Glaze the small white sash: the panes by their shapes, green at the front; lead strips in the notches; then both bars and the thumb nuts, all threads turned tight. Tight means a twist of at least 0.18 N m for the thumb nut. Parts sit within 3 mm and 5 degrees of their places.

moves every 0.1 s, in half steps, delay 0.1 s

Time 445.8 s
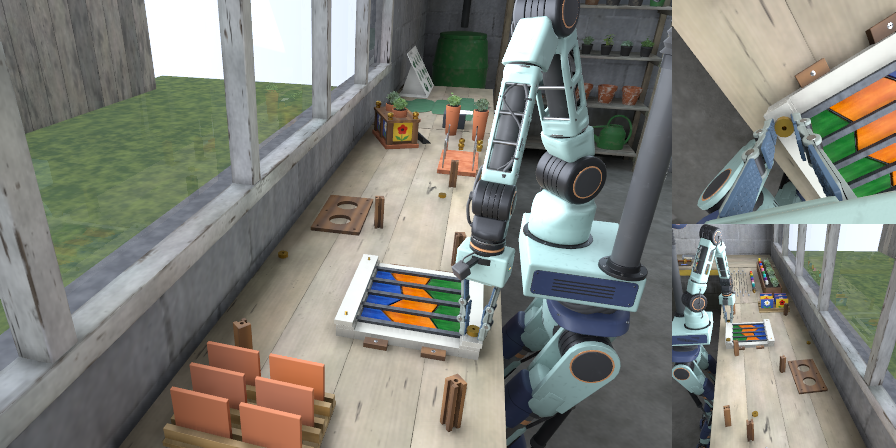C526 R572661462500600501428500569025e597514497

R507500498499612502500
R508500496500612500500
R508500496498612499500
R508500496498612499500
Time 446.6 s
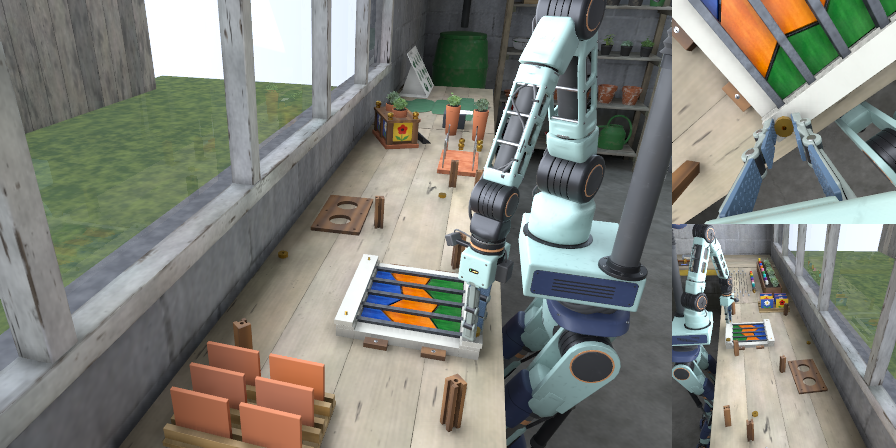C526 R572661462500600501577500564025e604514489

R508500494498588499500
R508500494498554499500
hold
hold
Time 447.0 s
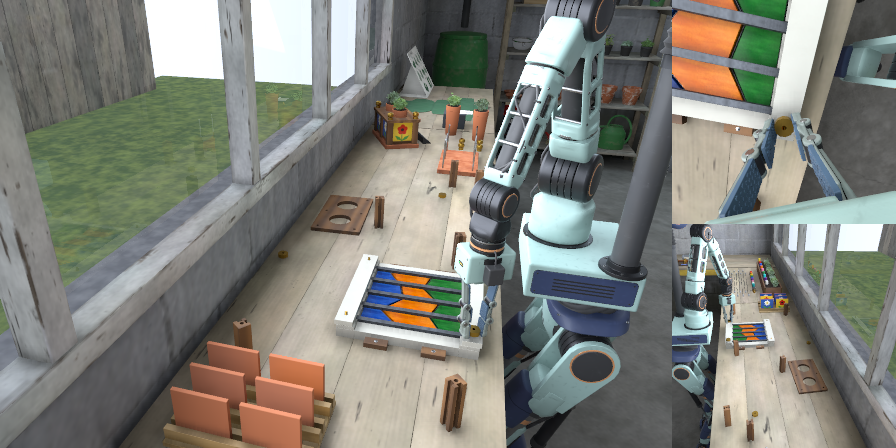C526 R572661462500600501599500517025e606514487

hold
R508500494498520499500
R508500494498546499500
R508500494498572499500
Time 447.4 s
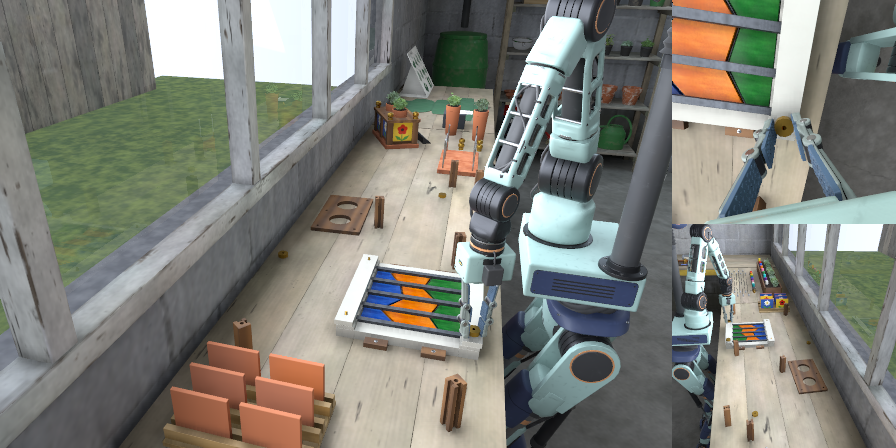C526 R572661462500600501600500505025e606514487

R508500494498590499500
R508500494498594499500
R508500494500582500500
R508500494500548500500
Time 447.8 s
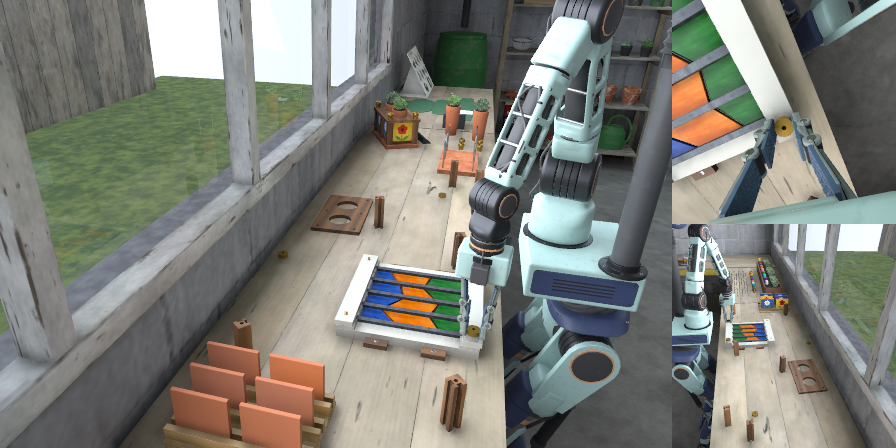C526 R572661462500600501583500444025e609514484

R508500494500516500500
hold
hold
R508500494498476499512
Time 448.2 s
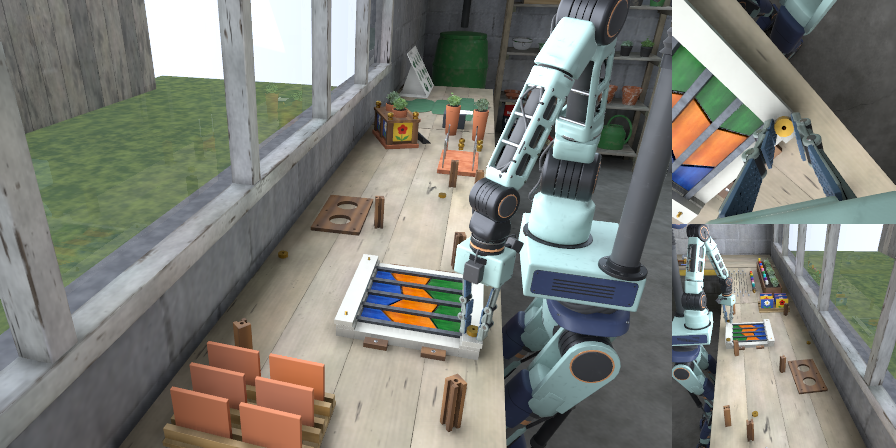C526 R572661462500600501574501432025e609514483

R508500494498450499500
R504502495500422500500
R500502500500402500500
R500502500500394500500
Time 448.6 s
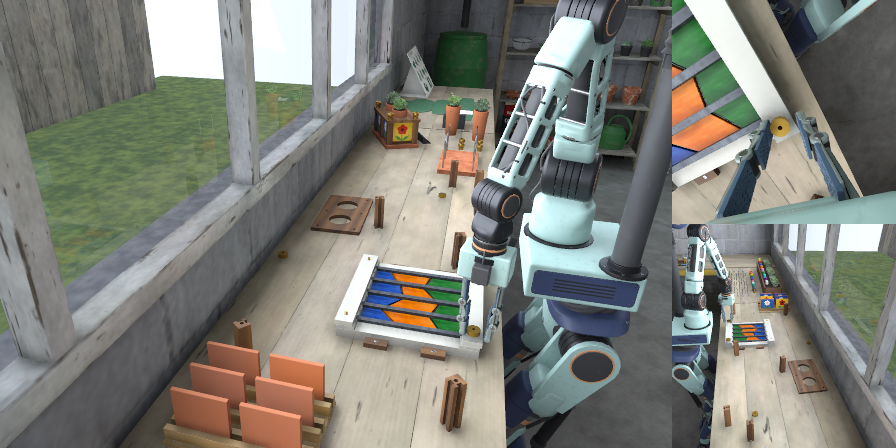C526 R573661461500600501595500469037e608514485

R500500500500390500500
R500500500500390500500
R499500502501392498500
R499502502501394498500
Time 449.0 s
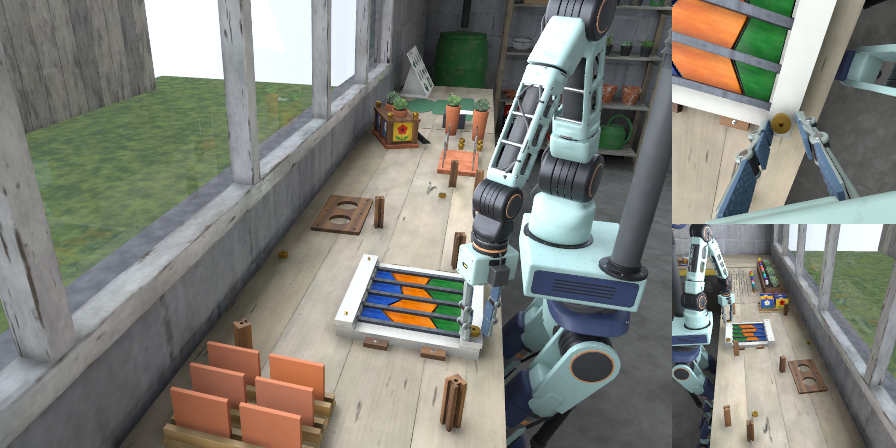C526 R573661461499600501588500548037e605513489

R500502500500394500500
R502500501500394500500
R499502502501394498500
R499502502501394498500
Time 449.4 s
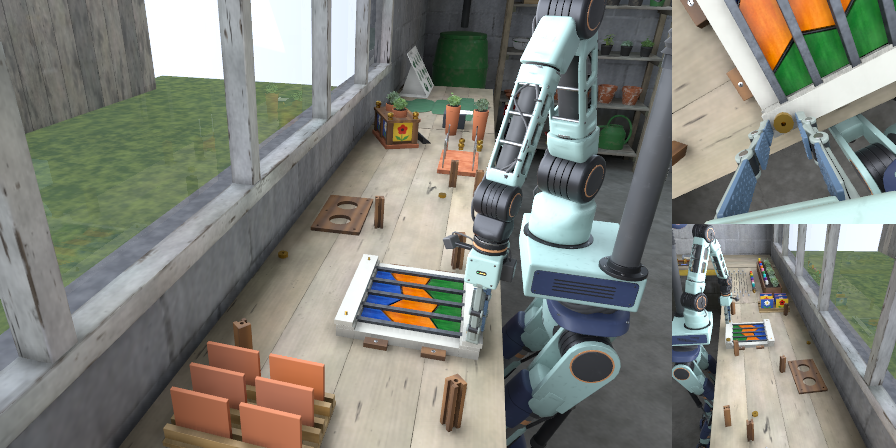C526 R573661461499600501527500596037e601514492

R500502500501394498500
R502502501501402498500
R502502501500416500500
R502502501500450500500
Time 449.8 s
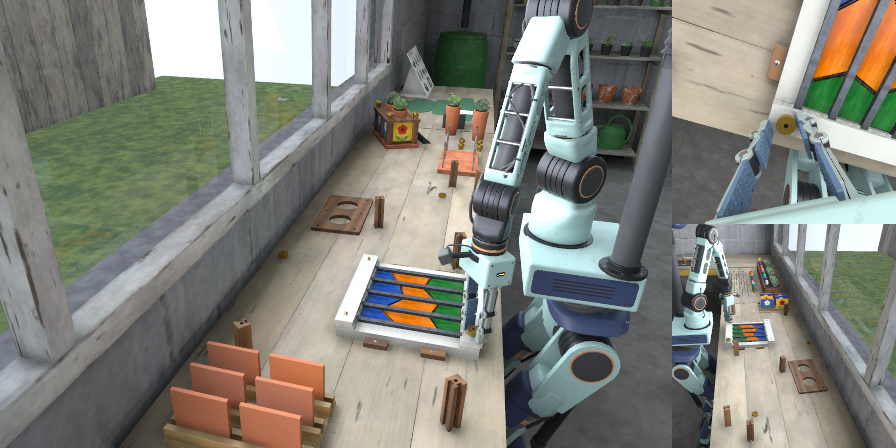C526 R573661461500600500454500589037e598514496

R502500501500482500500
hold
hold
R500500500501522498481
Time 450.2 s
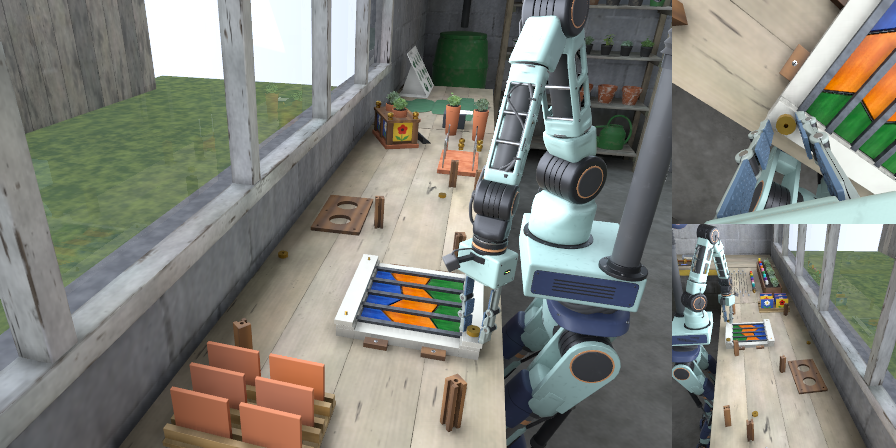C526 R573661462500600500441500581037e598514496

R500500500500546500500
R498502499500572500500
R504500495500590500500
R504500495500600500500
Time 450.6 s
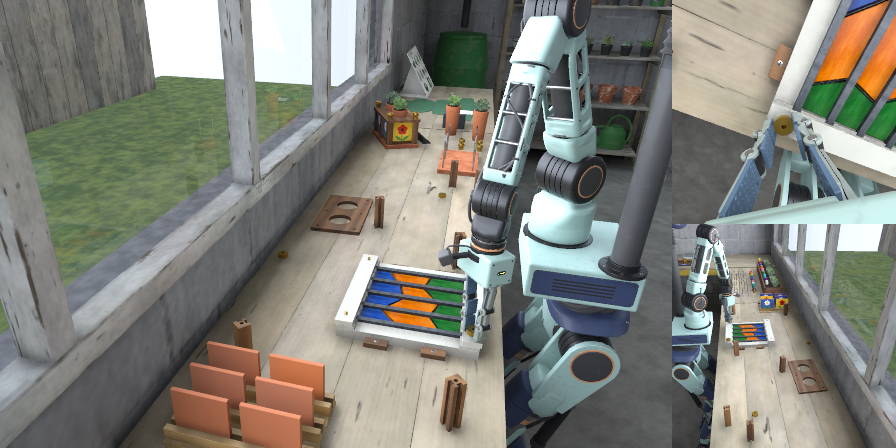C526 R573661462500600501477499597025e600514494

R501500496499600502500
R503500497499592502492
R503500497500580500500
R503500497500550500500
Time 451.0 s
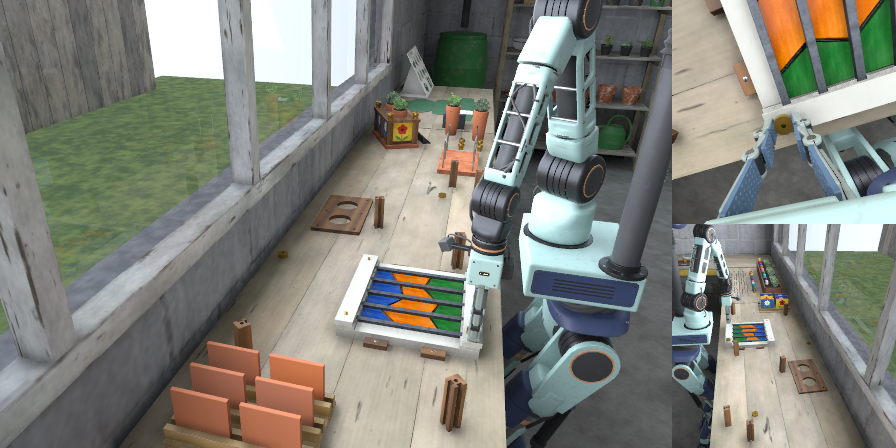C526 R573661462500600501544499590025e603514491

R501500498498522499500
hold
R501500498500504500500
hold
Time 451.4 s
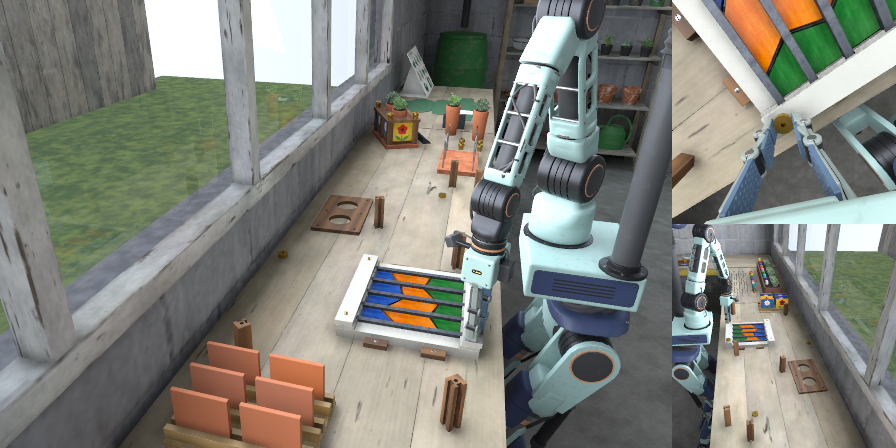C526 R573661462500600500557500582025e603514491

hold
R501500498500524500500
R501500498500550500500
R500500500500576500500
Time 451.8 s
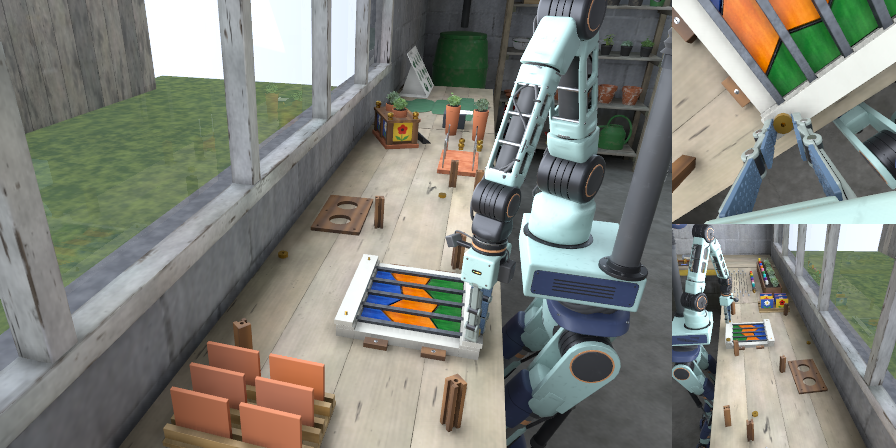C526 R573661461500600501566500575026e604514490

R500500503500594500500
R502500501500596500500
R503500503500584500500
R505500504500552500500
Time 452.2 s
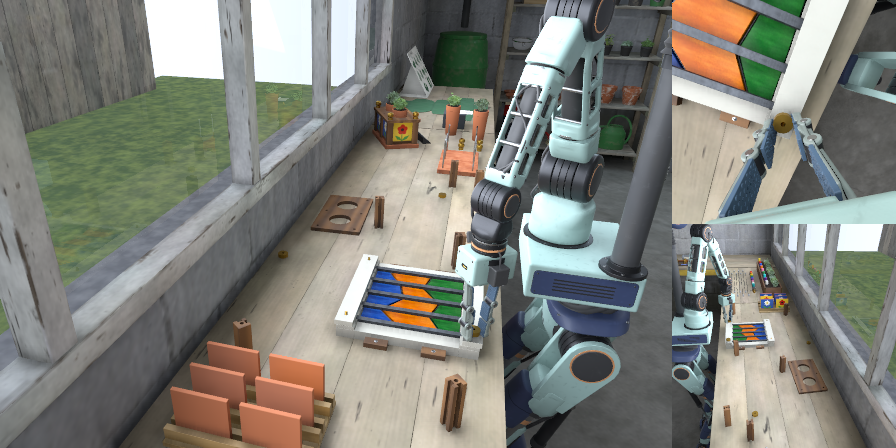C526 R573661461500600500598500520026e606514487

hold
hold
hold
R506502505501502498516
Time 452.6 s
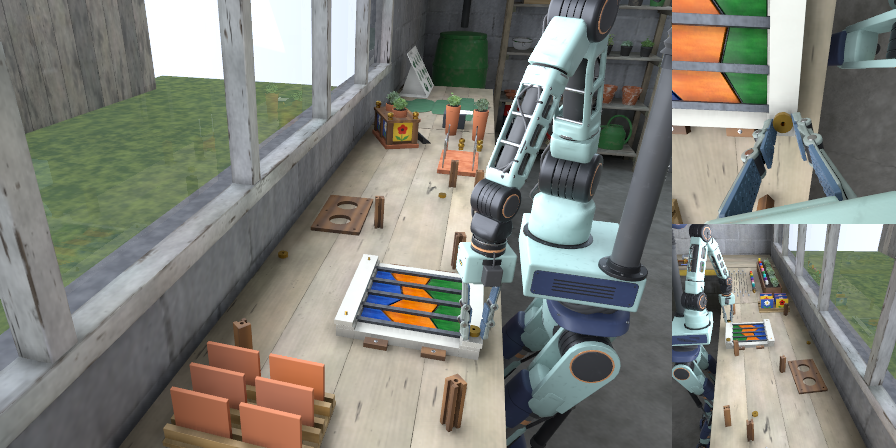C526 R572661461499600500600501505026e607514487

hold
R505502504501500498500
R502502501
Re493500505
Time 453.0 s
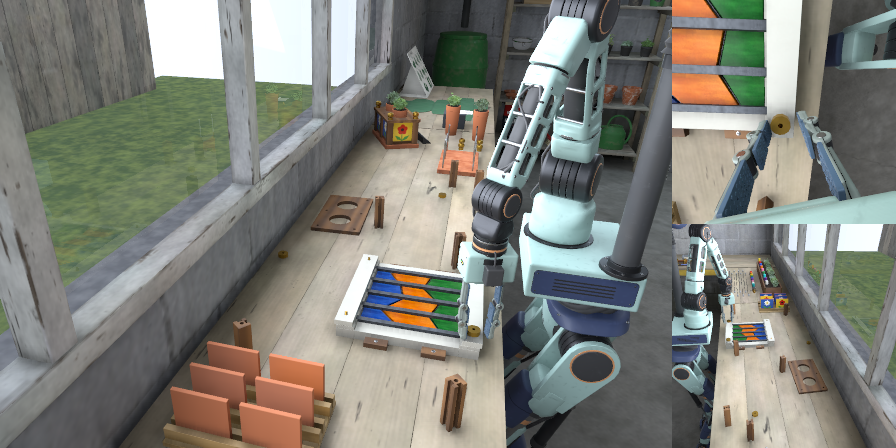C526 R573661461500600500600500505042e607514487

Re485500511
R499502502e483500514
Re483500514
Re482500516
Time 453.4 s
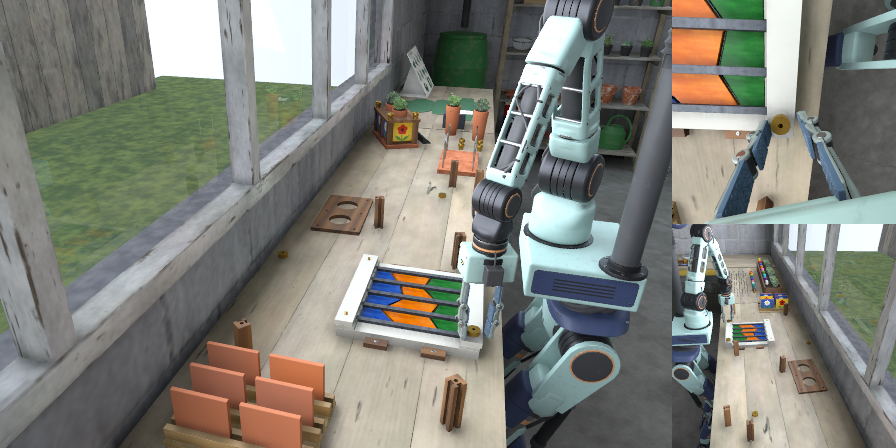C526 R573661461500600500600500505042e604513490

Re482502516
R499498502
R500490500
R493464502500498500500
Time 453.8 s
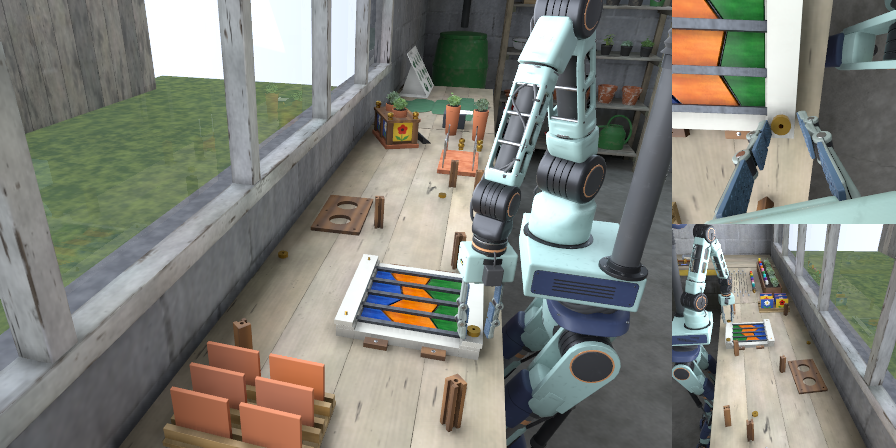C526 R573661462500600500600500505042e603513492

R479426506
R452414515502494501500e539480553
R423430525502488501500
R398458536502484501500
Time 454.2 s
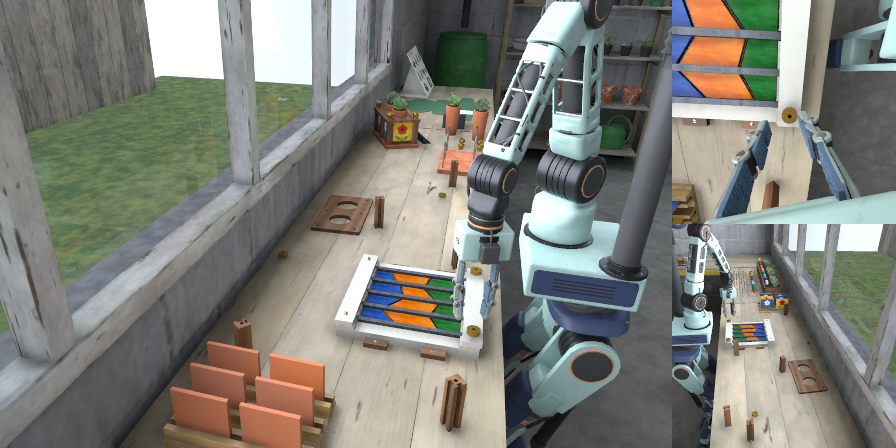C526 R566646464499600500600501508042e610509502

R389482544502482501500
R384496550502480501500
R389500554500480503500
R392500559502478504500
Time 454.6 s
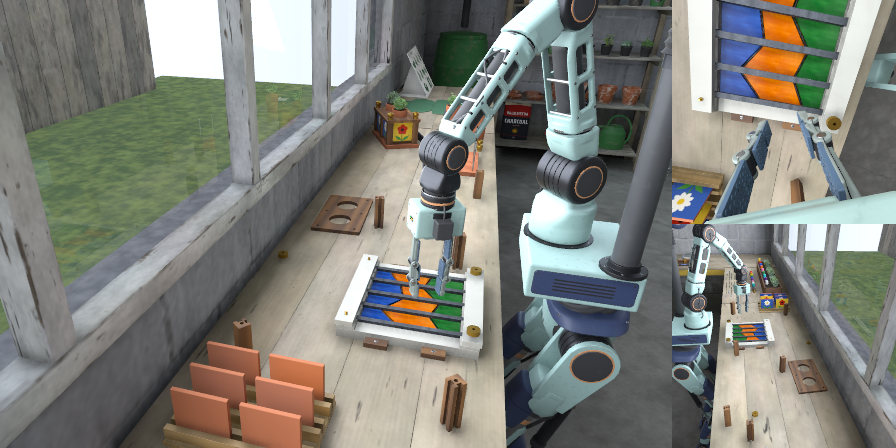C526 R542643473499600501598501522042e599513503

R394498563502476504500
R396500567502474504500
R400500571502474504500
R401500577503472505500
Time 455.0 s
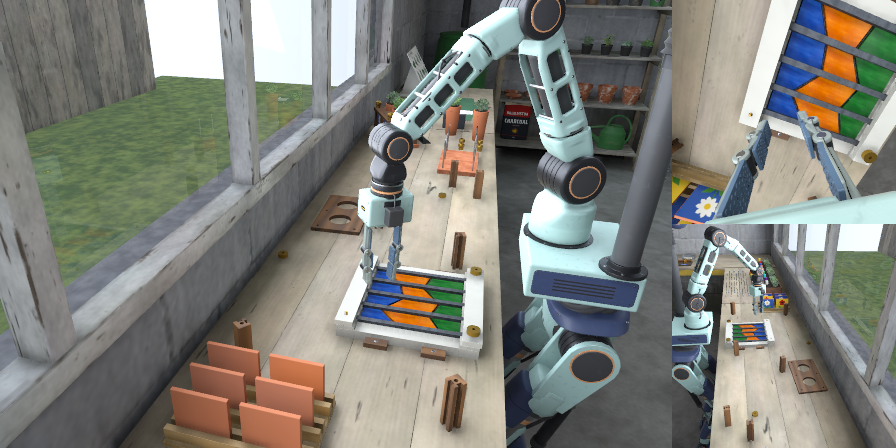C526 R520643487497600501592502539042e586518507

R406500580503470505500
R410500581503470505500
R413498587503468505500e454532547
R422498592503464505500
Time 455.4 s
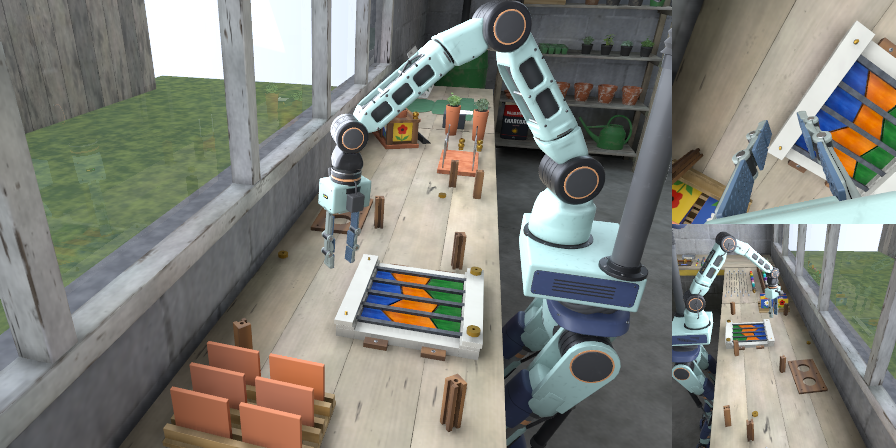C526 R499643505494600502581503559042e575525515

R433500603503460505500
R447500609506456505500
R457500615506452505500
R457500612506454505500
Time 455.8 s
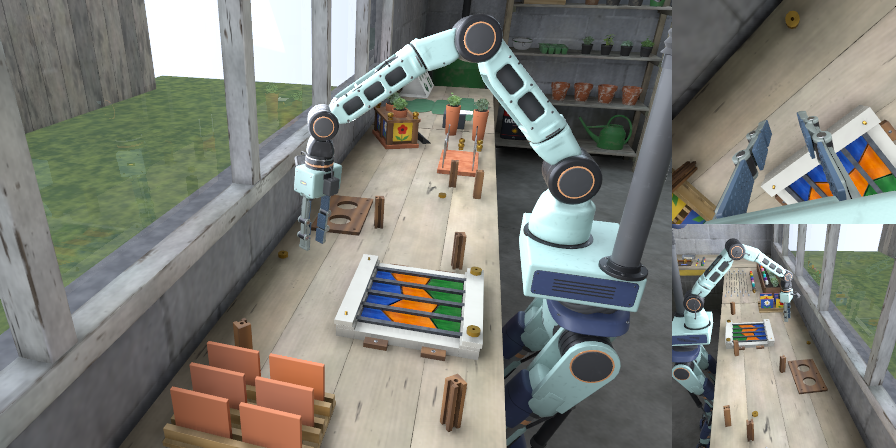C526 R486643527491600503559503581042e569531527

R449502613506456505500
R440518598506462505500
R436546585505472504500
R444570562503482503500
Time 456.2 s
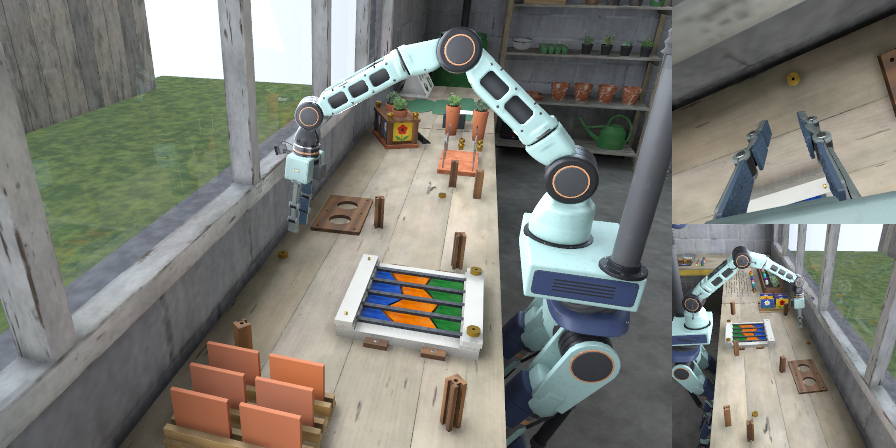C526 R474645550487599503532501595042e562543539

R457582540503490503500
R475572521503496503500
R489552507
R497532500
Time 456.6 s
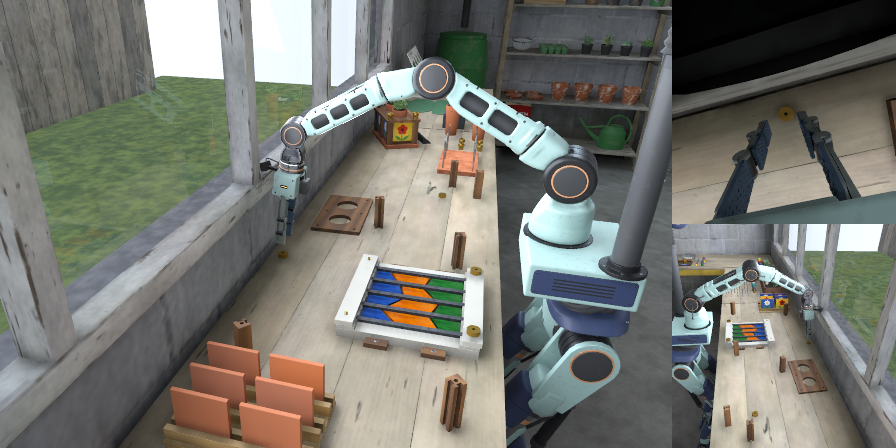C526 R467661558487599503525500597042e555555543

R500512497
hold
hold
hold
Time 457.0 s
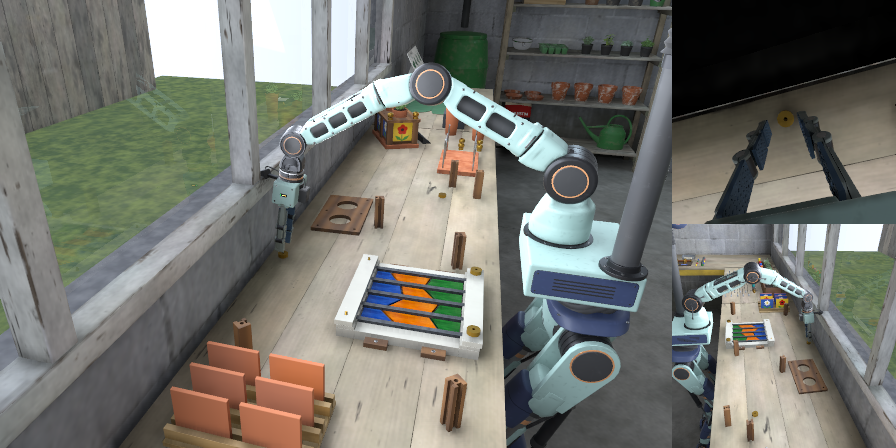C526 R466664558486599504525500597042e554556543

R500506500
R499514502
R499524502
R499528504
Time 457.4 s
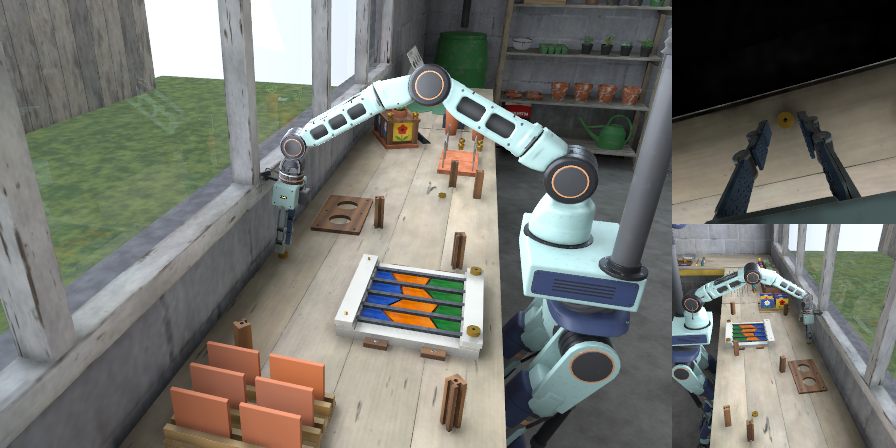C526 R466666558486599504525500597042e554557543

R500528503
R499522502
R500514500
R500510500
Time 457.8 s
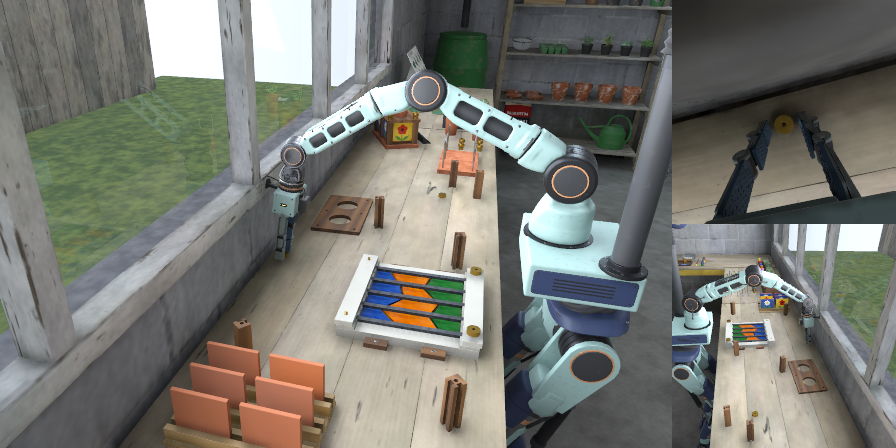C526 R466671559486599504525500597042e552560543

hold
hold
hold
R500500500500500500476
hold
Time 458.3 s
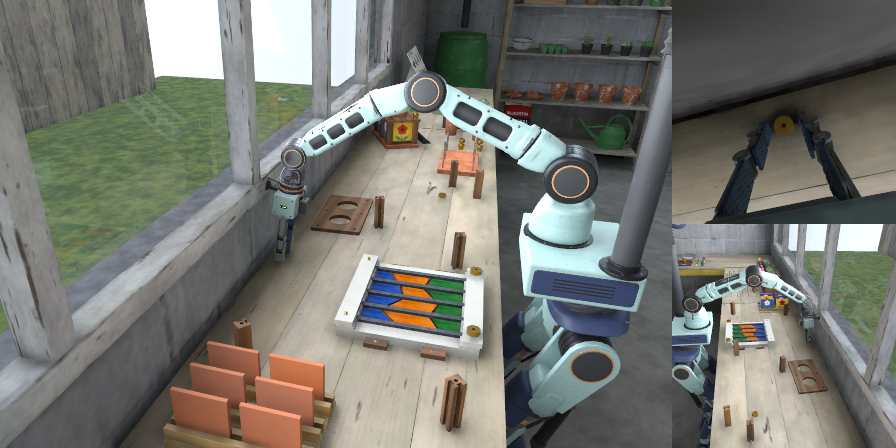C526 R466672559486599504525500597042e552560543

hold
hold
hold
hold
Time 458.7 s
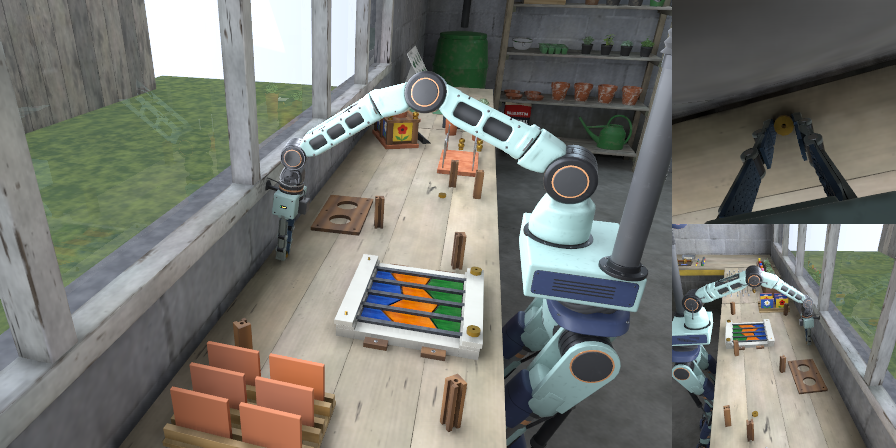C526 R466672559486599504525500597027e552560543

R500498500
R501492498
R503478497500498500500
R510444488501490498500
R522414474503476497500
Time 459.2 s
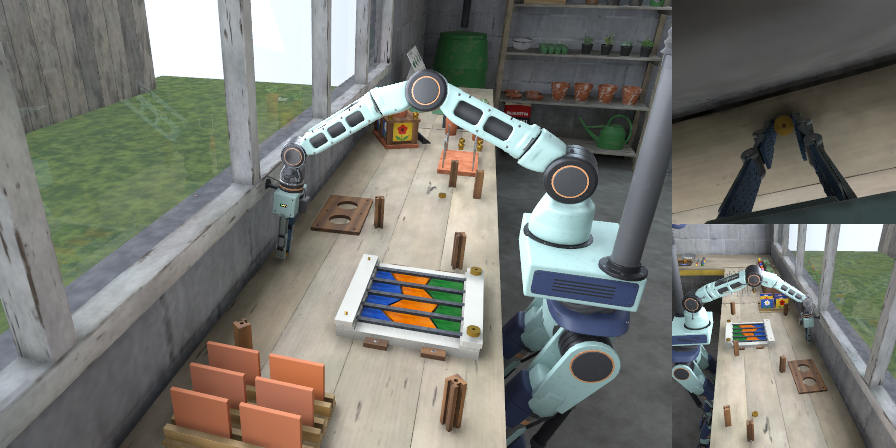C526 R467669558486599504523500597027e554556543

R535408451507452495500
R546424434509430492500e543434489
R544444430512414489500e538448492
R540458435512408489500
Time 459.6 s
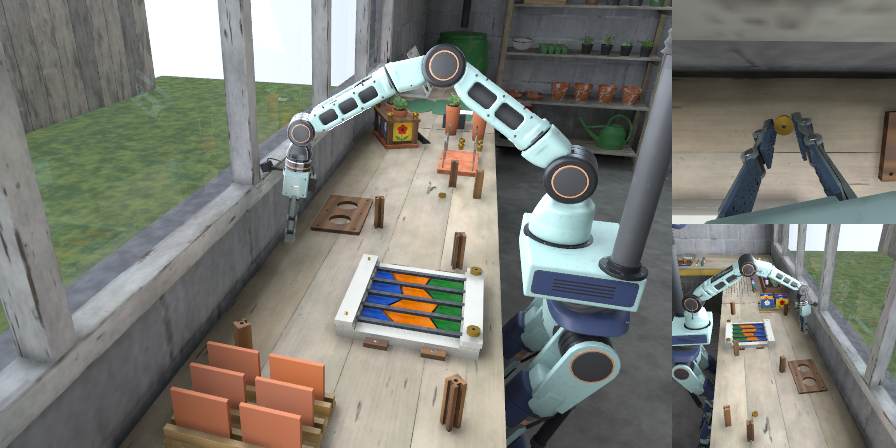C526 R474651547488599504483494598027e563542540

R535474438510408488500
R534482443509408489500
R530490447506408489500
R532496449507408488500
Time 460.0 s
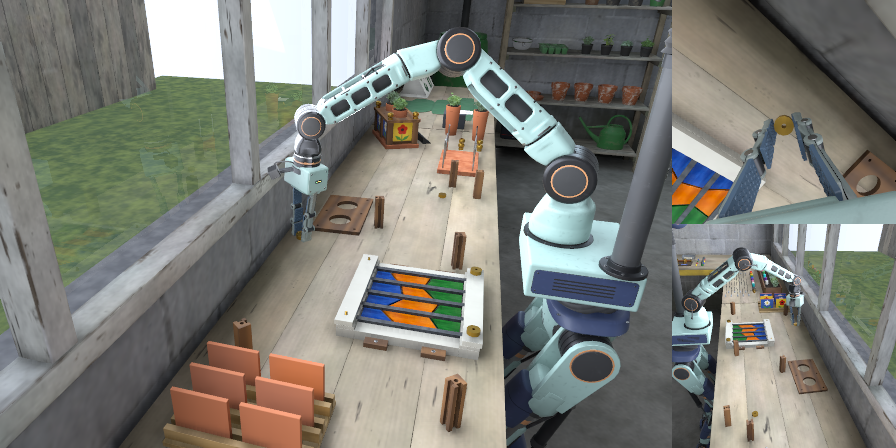C526 R482645534493600505423491564027e567537539

R529500449507408488500
R528500450505408488500
R528500453503408490500
R528500453502406488500e500506510
